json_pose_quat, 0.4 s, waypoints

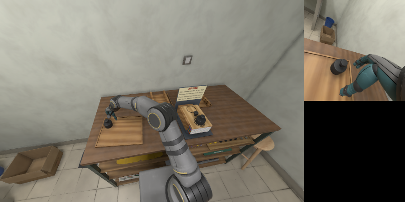R 533 349 119, -2 0 -100, 69 72 -2, 71, tips 13 -2 104, 17 81 106, 4 81 105. Base. Camera 22 146 695, 73 -13 -67, -17 -99 0
{"arm": {"position": [0.533, 0.349, 0.119], "rotation": [0.009, -0.371, -0.929, 0.005], "gripper": 0.071, "thumb": [0.013, -0.002, 0.104], "index": [0.017, 0.081, 0.106], "middle": [0.004, 0.081, 0.105]}, "base": [0.000, 0.000, 0.000]}

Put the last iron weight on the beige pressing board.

{"arm": {"position": [0.543, 0.404, 0.107], "rotation": [0.004, -0.382, -0.924, 0.004], "thumb": [0.013, -0.003, 0.104]}}
